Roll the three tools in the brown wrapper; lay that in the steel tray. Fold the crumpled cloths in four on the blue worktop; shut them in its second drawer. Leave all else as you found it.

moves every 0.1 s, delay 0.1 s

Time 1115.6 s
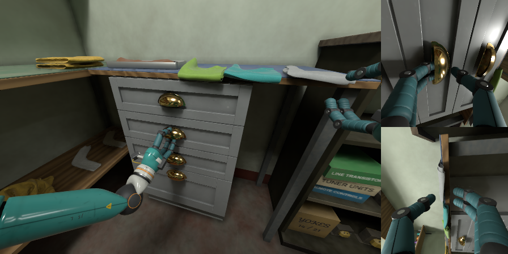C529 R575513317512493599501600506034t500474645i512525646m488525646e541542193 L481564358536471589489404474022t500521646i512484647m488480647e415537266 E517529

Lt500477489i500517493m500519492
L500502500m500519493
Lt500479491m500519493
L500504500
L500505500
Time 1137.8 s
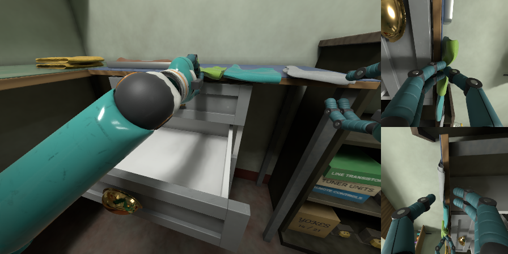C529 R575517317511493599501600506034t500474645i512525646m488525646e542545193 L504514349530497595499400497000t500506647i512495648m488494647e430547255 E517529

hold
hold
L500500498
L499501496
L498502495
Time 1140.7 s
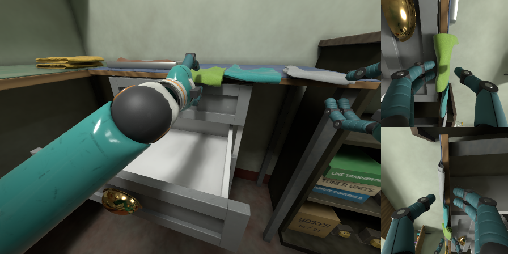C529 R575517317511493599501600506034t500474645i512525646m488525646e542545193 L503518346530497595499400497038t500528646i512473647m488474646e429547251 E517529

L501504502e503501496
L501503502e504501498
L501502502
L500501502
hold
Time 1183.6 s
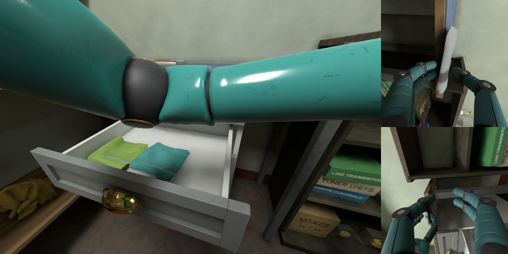C529 R609530295525507596498600493034t500474645i512525646m488525646e561536172 L578510333539516591505401516031t500524645i512477646m488477646e483511300 E517529

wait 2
Lt500495500i500505500m500504500
hold
Lt500495500m500504500
Lt500495500i500505500m500504500
Lt500495500i500505500m500504500
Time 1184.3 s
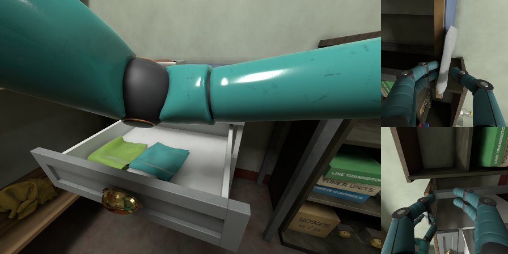C529 R609530295525507596498600493034t500474645i512525646m488525646e561536172 L578510333539516591505401516022t500520645i512481646m488480646e484510300 E517529

Lt500495500i500505500m500504500
Lt500495500i500505500m500504500
Lt500495500i500505500m500504500
Lt500495500i500505500m500504500
Lt500495500i500505500m500505500
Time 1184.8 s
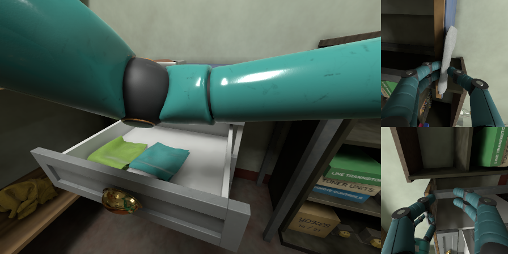C529 R609530295525507596498600493034t500474645i512525646m488525646e561536172 L578510333539516591505401516007t500512646i512489647m488487646e483510300 E517529

Lt500495500i500505500m500505500
Lt500494500i500506500m500505500
Lt500495499i500506499m500506499
Lt500498498i500508499m500507499
Lm500507499
Lt500497498i500503498m500507499
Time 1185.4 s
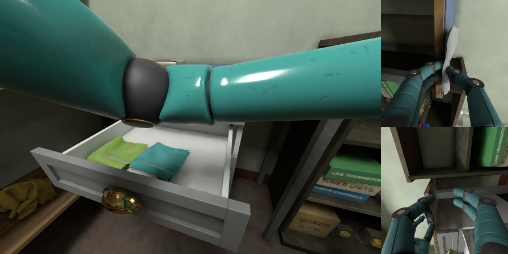C529 R609530295525507596498600493034t500474645i512525646m488525646e561536172 L578510333539516591505401516003t500511647i512492648m488491648e483511300 E517529

Lm500507499
Lt500494498i500506498m500504498
Lt500488495i500511496m500508496
Lt500483492i500515494m500512494
Lt500481491i500516493m500514493
hold
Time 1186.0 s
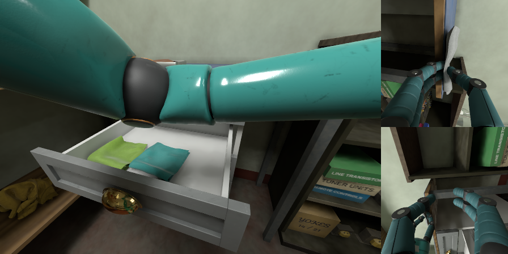C529 R609530295525507596498600493034t500474645i512525646m488525646e561536172 L578510333539516591505401516001t500512647i512494648m488493647e484511300 E517529

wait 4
L500498500501500500500
L500496500502500499500
L500493499504500499500
L499491498505500499500
L498489497505500498500
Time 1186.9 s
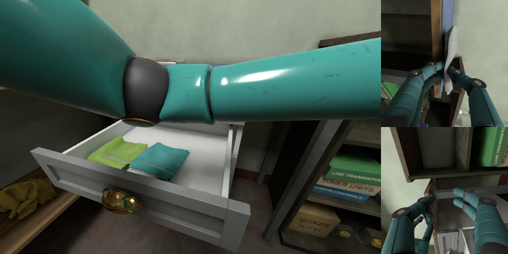C529 R609530295525507596498600493034t500474645i512525646m488525646e561536172 L578509333539513591504401513001t500512647i512494648m488493647e484510300 E517529

L498489497505500498500
L498489497505500499500t500486494i500511495m500510496
L498490497505500499500t500490496i500508497m500507497
L498490497505499498500
L498489497505499498500
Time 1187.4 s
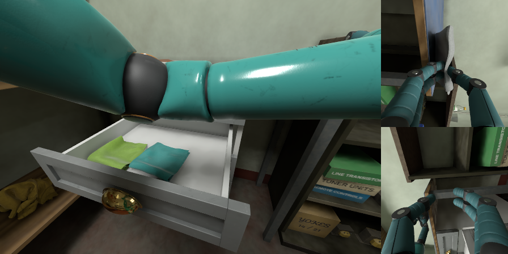C529 R609530295525507596498600493034t500474645i512525646m488525646e561536172 L576502332539503592501400503002t500512647i512494648m488493647e483509301 E517529

L499489496505499498500
L498490496505499499500
L497490495505500499500
L496489495505500498500
L497489495504499498500
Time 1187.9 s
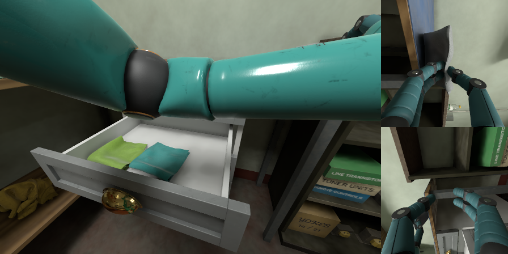C529 R609530295525507596498600493034t500474645i512525646m488525646e561536172 L575497330538494592498400494002t500512647i512494648m488493647e484508302 E517529

L497490494504499499500
L496491494503499499500
L495492494503499499500
L494492494503499499500
L494493494503500499500
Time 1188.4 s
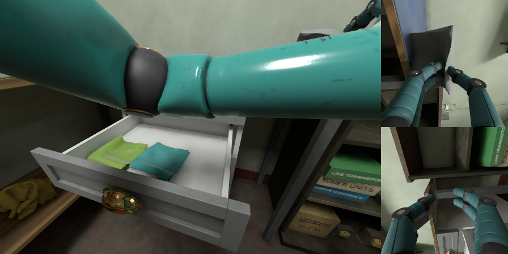C529 R609530295525507596498600493034t500474645i512525646m488525646e561536172 L573491327536487592496401488002t500512647i512494648m488493647e484508302 E517529

L494494493502500499500
L493494493502499499500
L493494493
L492495493500499500500
L491496493
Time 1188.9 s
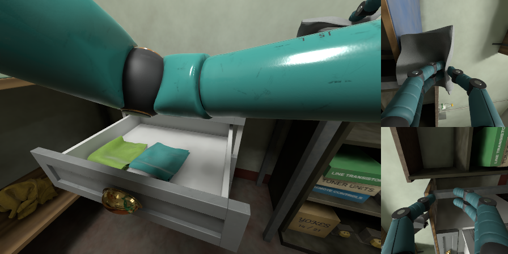C529 R609530295525507596498600493034t500474645i512525646m488525646e561536172 L570488323535483592494401484002t500512647i512494648m488493647e483508303 E517529

L491498493500499500500e497507496
L492499495e496510494
L494499496e497509494
hold
hold
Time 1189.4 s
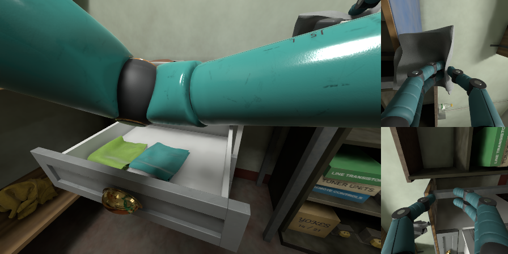C529 R609530295525507596498600493034t500474645i512525646m488525646e561536172 L565486320534483592495401484002t500512647i512494648m488493647e481511301 E517529

hold
hold
hold
hold
hold
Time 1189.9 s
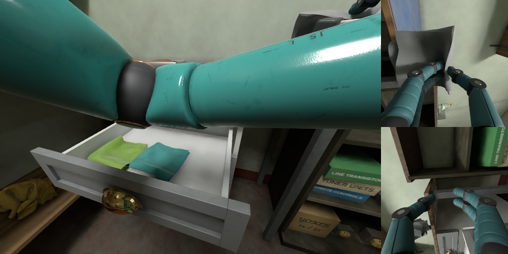C529 R609530295525507596498600493034t500474645i512525646m488525646e561536172 L565486320534483592495401484002t500512647i512494648m488493647e481511301 E517529

hold
hold
hold
hold
hold
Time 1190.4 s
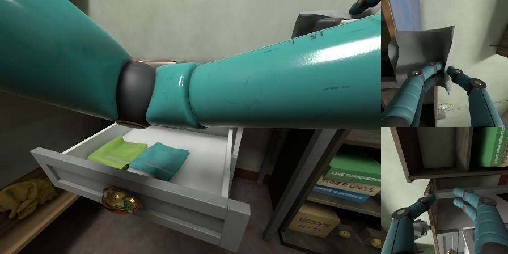C529 R609530295525507596498600493034t500474645i512525646m488525646e561536172 L565486320534483592495401484002t500512647i512494648m488493647e481511301 E517529

L496502501
L492503501500499500500
L486504502e488511498
L482505503499499500500e482516495
L480506504e480514497
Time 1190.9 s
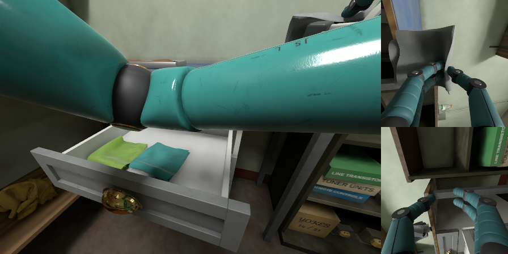C529 R609530295525507596498600493034t500474645i512525646m488525646e561536172 L561488320533484593495401485002t500512647i512494648m488493647e476516300 E517529

L480506504
L481507504499500500500
L481507504499499500500
L480507504
L481507504499499501500
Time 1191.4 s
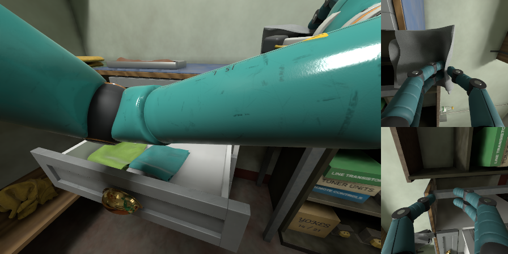C529 R609530295525507596498600493034t500474645i512525646m488525646e561536172 L550491322533485593495401486002t500512647i512494648m488493647e466520301 E517529

L481508504
L481508504499499500500
L482509504498499500500
L482509504498499500500e482508496
L482510504498499501500e480512490
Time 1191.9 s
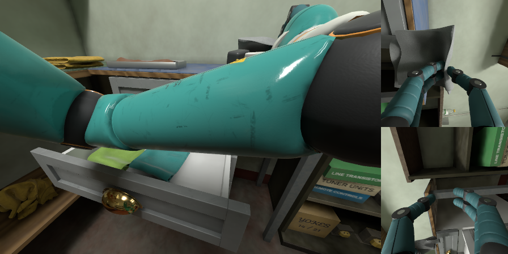C529 R609530295525507597498600493034t500474645i512525646m488525646e561536172 L540496324532488594496401489002t500512647i512494648m488493647e456523301 E517529

L482511504498498501500e481511491
L483511504498498500500
L483510505498499500500
L483510505498499501500
L483511504498499501500
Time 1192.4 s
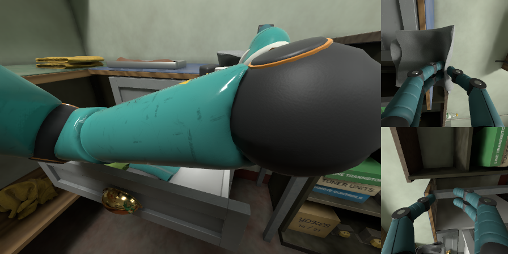C529 R609530295525507596498600493034t500474645i512525646m488525646e561536172 L531501326530492595497400492002t500512647i512494648m488493647e447526298 E517529

L483511504498499500500
L483511505498499500500
L483512505498499501500
L484513505498499501500
L485513504498498501500
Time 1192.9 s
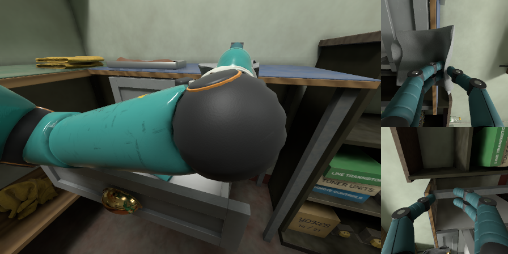C529 R609530295525507597498600493034t500474645i512525646m488525646e561536172 L522507329528496596499400496002t500512647i512494648m488493647e437527297 E517529

L485513504498498501500
L486514505498499500500
L486515505497499500500
L487515505497499501500
L489515505498499501500e487497499
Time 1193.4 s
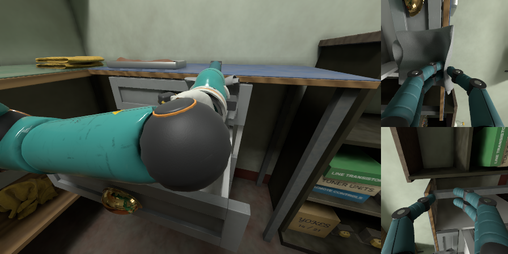C529 R609530295525507596498600493034t500474645i512525646m488525646e561536172 L514515331526500597500400501002t500512647i512494648m488493647e428527295 E517529

L491516506498499501500e490497500
L493517506498499501500i500509496
L494518506497499501500
L496518507497499501500
L499518508497499501500
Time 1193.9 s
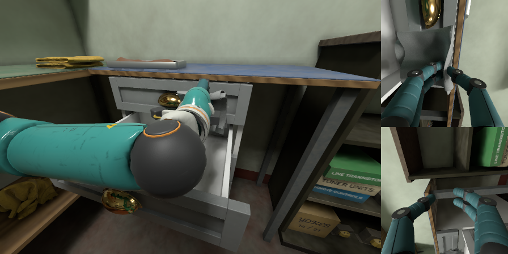C529 R609530295525507596498600493034t500474645i512525646m488525646e561536172 L509524334524505597502400505002t500512647i512494648m488493647e422526294 E517529

L501518509497499501500
L502517509497499501500
L503517510497499501500
L504517511497500501500
L504516511497500501500
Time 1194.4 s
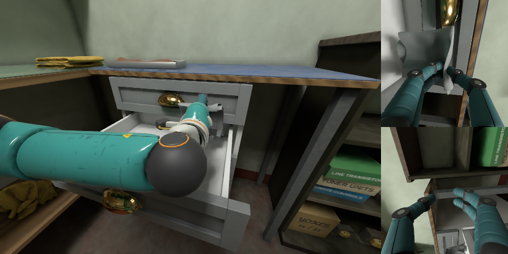C529 R609530295525507596498600493034t500474645i512525646m488525646e561536172 L510535340522511597503401511002t500512647i512494648m488493647e423527293 E517529

L503516512497500501500
L504515512496500501500
L503511510e503497505
L502508507498501500500
L501504504
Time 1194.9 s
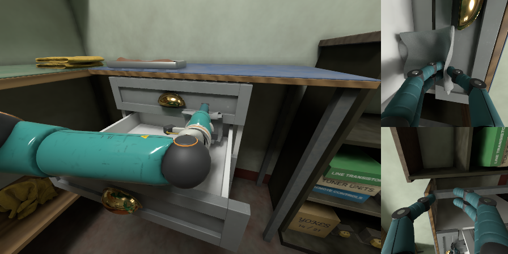C529 R609530295525507596498600493034t500474645i512525646m488525646e561536172 L512542346522516596505401516002t500512647i512494648m488493647e424526295 E517529

hold
L500500500
hold
hold
hold
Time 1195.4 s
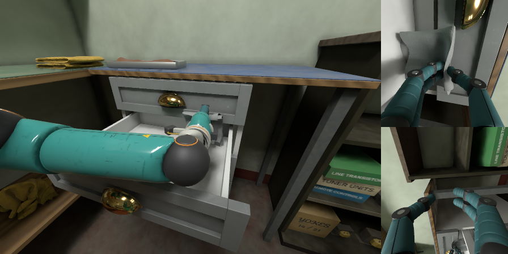C529 R609530295525507596498600493034t500474645i512525646m488525646e561536172 L512543346523517596505401516002t500512647i512494648m488493647e424526295 E517529

hold
hold
hold
hold
L500503499499500501500
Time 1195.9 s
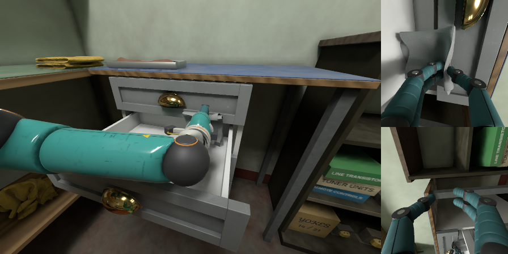C529 R609530295525507596498600493034t500474645i512525646m488525646e561536172 L512543346523517596505401516002t500512647i512494648m488493647e424526295 E517529

L499506497498500501500
L498509494496500501500
L498511491495500501500
L497510489494500502500
L496508487493500502500
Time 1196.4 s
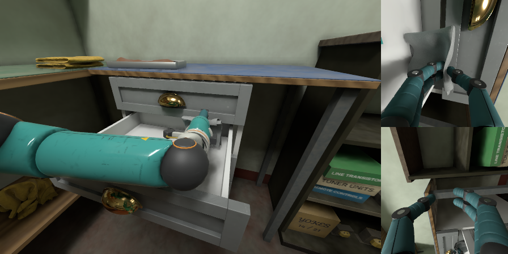C529 R609530295525507596498600493034t500474645i512525646m488525646e561536172 L511547343522524595507403523002t500512647i512494648m488493647e423527293 E517529

L496507487493499502500
L496507487493500502500
L496506487493500502500
L495505487494500502500
L496504487493500502500
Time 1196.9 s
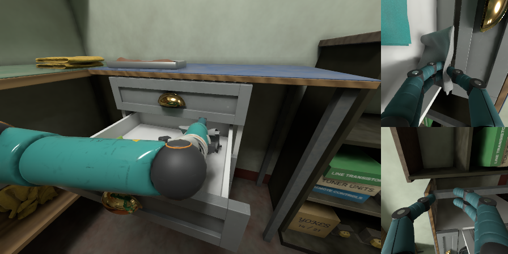C529 R609530295525507596498600493034t500474645i512525646m488525646e561536172 L509551336521536591510407535001t500512647i512494648m488493647e422528290 E517529

L496504487493500503500
L497504488493500502500
L497504488493500502500
L497504489493500502500
L497504490494500502500
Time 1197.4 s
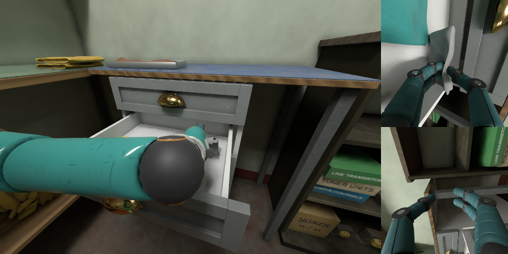C529 R609530295525507596498600493034t500474645i512525646m488525646e561536172 L507553330520547586514412546001t500512647i512494648m488493647e421529289 E517529

L498503492495500502500
L498502495496499501500
hold
L500500499
hold
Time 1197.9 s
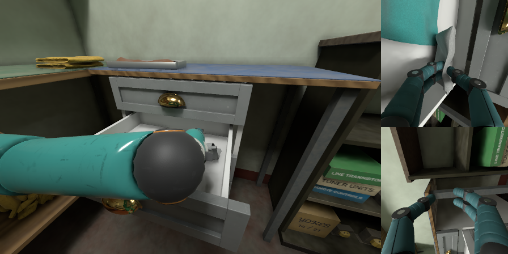C529 R609530295525507596498600493034t500474645i512525646m488525646e561536172 L505555326518555582515416553001t500512647i512494648m488493647e421530288 E517529

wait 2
L499501499498501501500
L499502496496501502500
L499503493493500502500
L499505491491500502500
L498506491490501503500
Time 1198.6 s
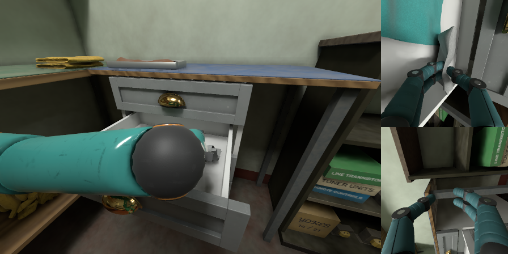C529 R609530295525507596498600493034t500474645i512525646m488525646e561536172 L505556323517561577518421559001t500512647i512494648m488493647e422530288 E517529

L498505491489501503500
L498505491489501502500
L499505491489500502500
L499505492489500503500
L499504493490501503500
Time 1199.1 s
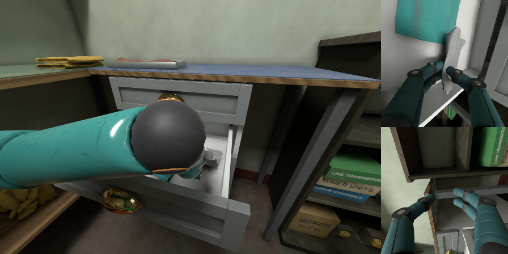C529 R609530295525507596498600493034t500474645i512525646m488525646e561536172 L504559318515576563522435573001t500512647i512494648m488493647e423530288 E517529

L499505493490501503500
L499506493489500503500
L499506493489500503500
L499505494490500503500
L499504496492500502500
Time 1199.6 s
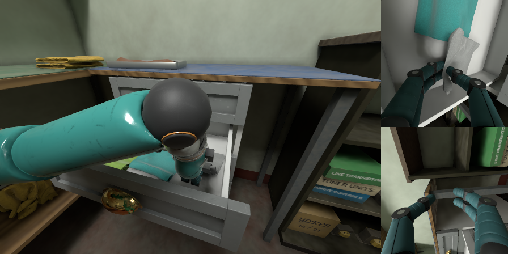C529 R609530295525507596498600493034t500474645i512525646m488525646e561536172 L504562314511587548526450583001t500512647i512494648m488493647e425531288 E517529

L499503498494500501500
L500502499497500501500
hold
hold
hold
